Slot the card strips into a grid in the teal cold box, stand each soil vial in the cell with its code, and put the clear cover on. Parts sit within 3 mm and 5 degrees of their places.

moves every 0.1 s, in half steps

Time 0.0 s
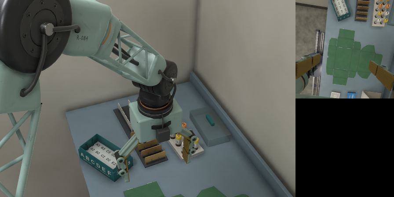C539 R501723437500600500594500535176e456560361

hold
B503500500
B512500500
B524500500
B536500500
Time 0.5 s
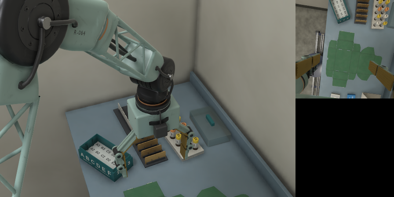C539 R499723443500600501594500535176e454560365

B546499500
B554499500
B560500501
B563500501
B564499500
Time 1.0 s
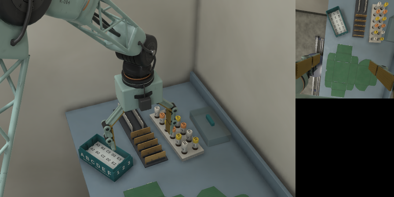C539 R488723471500600500593500535176e445560391

B562499500
B558500500
B553500500
B544500500
B534500500
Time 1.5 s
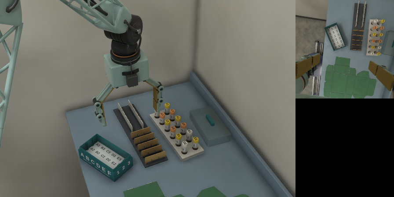C539 R478723497500600500594500535176e434560419

B523499501
B511499500
hold
hold
hold
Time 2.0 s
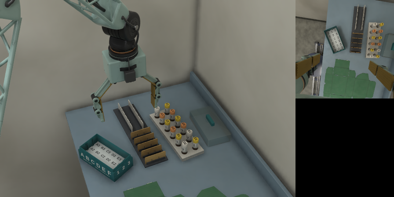C539 R477723501500600500593500535176e433560424

hold
hold
hold
R514510515
R529520534
R550534554
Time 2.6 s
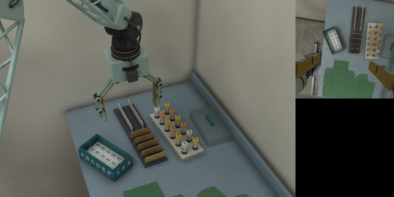C539 R480725504500600500593500535176e435562427

R558540566
R566544572
R567546574
R569544576
R567544574
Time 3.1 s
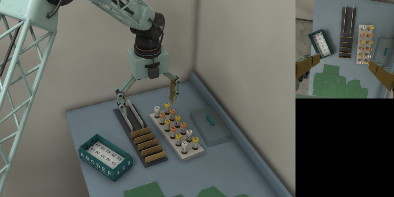C539 R496735522499600498593502535176e448578444

R567544574
R565544573
R560540567
R553536559
R544528548
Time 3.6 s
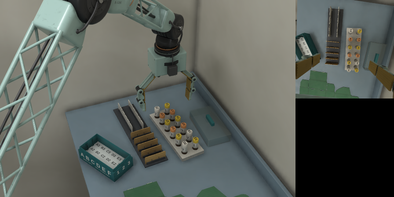C539 R512746540498600498594502535176e459597458

R536524539
R523516527
R513508517
R507502508
hold
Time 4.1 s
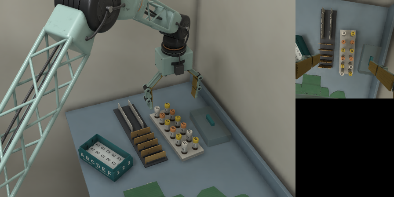C539 R518749546499600499594501535176e463603462

hold
hold
R477508511500500500460
R455516521500500500460
R428526534501498498460
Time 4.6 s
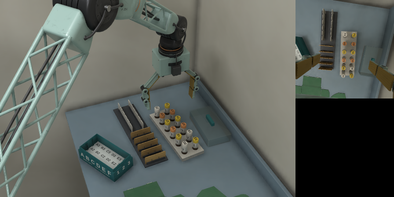C539 R513751548500600500594500535172e461603463

R414532539501496498460
R403536543500496500460
R402536545499496502460
R403536543500496500460
R403534543502498501460
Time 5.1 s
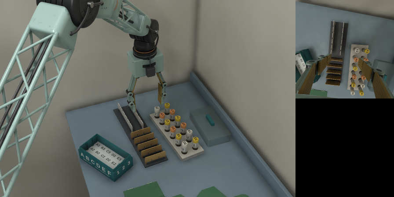C539 R489760559501600499592500538101e448606473

R403534540502498501460
R409536539502496501460
R422538535502496501460
R443538527500498503460
R468532513
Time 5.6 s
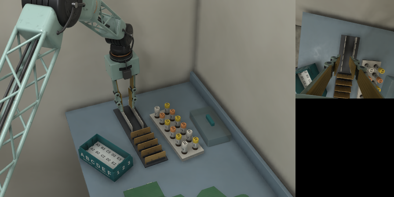C539 R468770568501600499591499540029e436611482

R488524503
R498514499
hold
hold
hold
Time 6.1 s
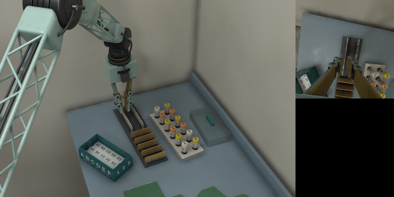C539 R466773569500600500591500541018e436613483

hold
R494510515
R488522533
R480536550
R477540555
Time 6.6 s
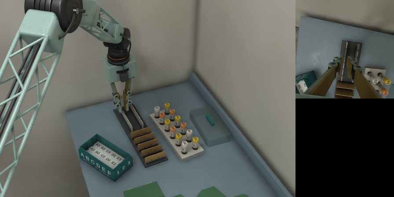C539 R464777574500600499591501541018e435619487

R479540549
R484536538
R492528521
R496520509
hold
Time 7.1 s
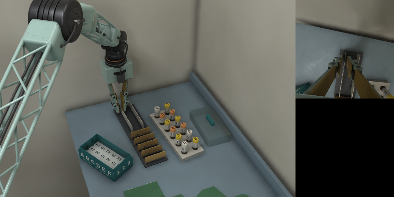C539 R460785583500600499591501541018e433630493

hold
hold
hold
R502500501500500500482
hold
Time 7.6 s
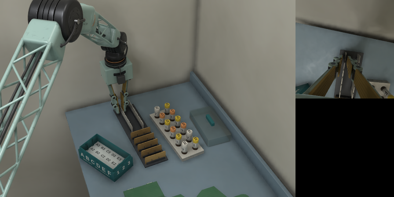C539 R460785583500600500591500541018e433629493

hold
hold
hold
hold
R500496500
R500474500
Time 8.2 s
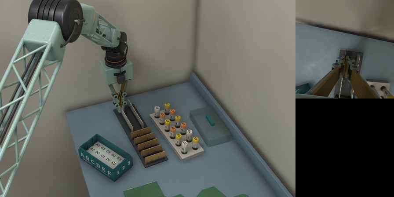C539 R460785583500600500591500540001e434629493

R500446497
R496416492500498500500
R493404480500496500500
R480430446500490500500
R468464412497482500500
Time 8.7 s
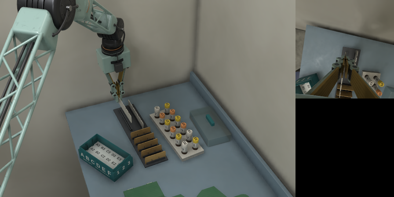C539 R459767578500600501590499544001e431613485

R460492393497478500500
R458496389496478502500
R458500389494478501500
R459500390494478501500
R459500390493480502500
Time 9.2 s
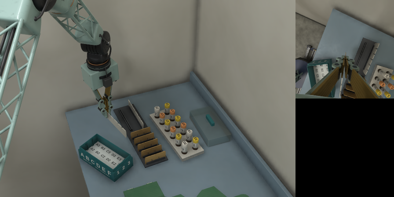C539 R448766550501600503580497561001e425594471

R459500390493480502500
R459500390493478502500
R458500395494478501500
R465504409496482502500
R472508427496486502500
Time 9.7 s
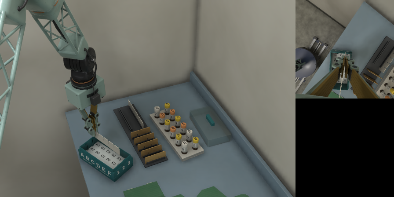C539 R438766523501600502567498574001e421581460

R483514455494492501500
R491518481494496501500
R498514496
R500506500
hold
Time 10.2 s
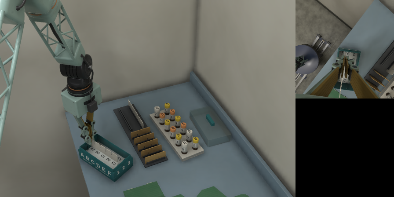C539 R436769516500600500564500577001e420582460

hold
R502508501
R503516502
R503528502
R502534501
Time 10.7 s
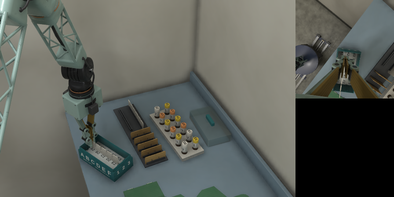C539 R436773517500600500564500577001e421584462

R500540500
R500540500
R500532500
R500524500
R500514500
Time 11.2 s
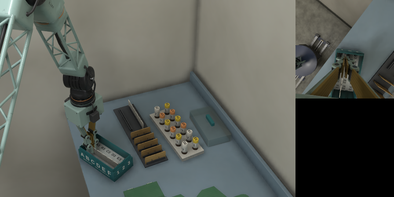C539 R436781517500600500564500577001e423590468

hold
R500502500
hold
R500502500500500500512
hold
hold
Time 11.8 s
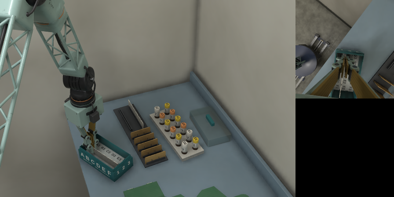C539 R436781517500600500564500577003e423590468

hold
hold
R498500499
R498496499
R498476499
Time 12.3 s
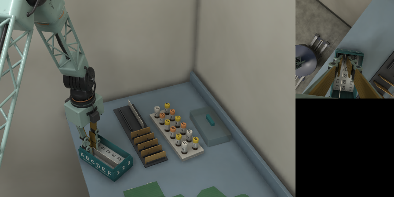C539 R436781517500600500564500577017e423590468

R502452501
R514434518500504500500
R529438539500508500500
R547462564499514502500
R559486581499518502500
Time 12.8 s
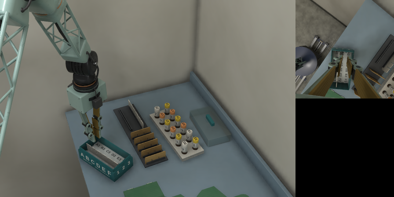C539 R441768524500600500568500573018e423584462

R568504593500522500500
R568504593501522498500
R567502592501520498500
R569504591503520500500
R568504590504522498500
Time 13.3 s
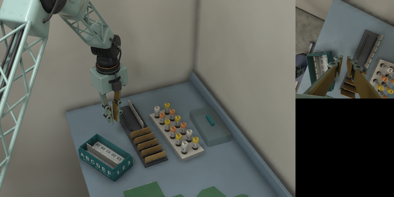C539 R459768548499600498581502559018e433598472

R568504590505522496500
R567504592505520496500
R565506588504520498500
R554512575504518498500
R542520558504514498500
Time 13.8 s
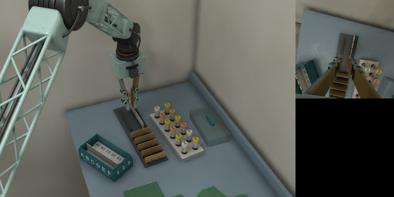C539 R475769569499600498590502544018e441615482

R525524533
R512524514
R503516502
hold
hold
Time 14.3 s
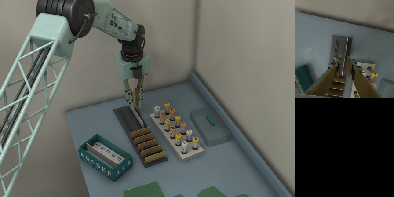C539 R478773574499600499591501541018e443620485

hold
R494510515
R486522532
R479536549
R477540555
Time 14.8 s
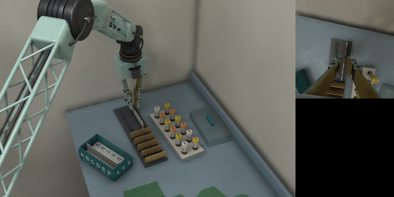C539 R476777579499600499591501541018e442626489

R479540549
R484536538
R491528518
R497520508
hold
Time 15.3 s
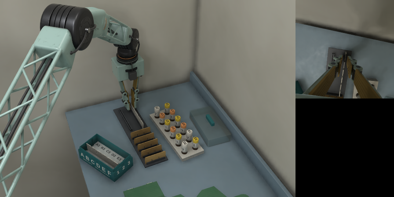C539 R472785587500600499591501541018e440637495

R500502500503502500500
hold
hold
R500500500500500500482
hold
